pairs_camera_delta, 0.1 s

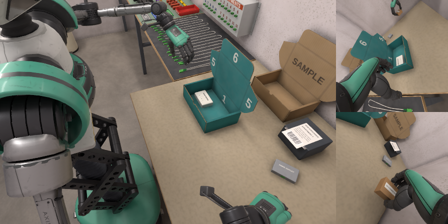R 252 282 524, 28 71 64, 74 -59 33, 43, tips 14 12 125, 21 70 125, 4 70 125, -13 70 122, -27 90 109. L 54 -248 899, 19 60 78, -63 -53 57, 75, tips 15 -2 125, 21 -92 126, 4 -92 126, -13 -92 122, -27 -93 108. Base. Camera 693, -4 -65 -76

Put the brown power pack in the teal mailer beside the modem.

R: position x=+3 y=-29 z=+16 rotation rx=+0.1 ry=+1.3 rz=+1.6 grip=-15 thumb thumb_x=-2 thumb_y=+15 thumb_z=-2 index index_x=+0 index_y=-7 index_z=-2 middle middle_x=+0 middle_y=-4 middle_z=-1 ring ring_x=+0 ring_y=-3 ring_z=-1 little little_x=+0 little_y=+0 little_z=+0 | L: position x=+0 y=+0 z=+0 grip=+1 thumb thumb_x=+0 thumb_y=+0 thumb_z=+0 index index_x=+0 index_y=+0 index_z=+0 middle middle_x=+0 middle_y=+0 middle_z=+0 ring ring_x=+0 ring_y=+0 ring_z=+0 little little_x=+0 little_y=+0 little_z=+0 | base forward=+0 left=+0 turn_left=+0.0
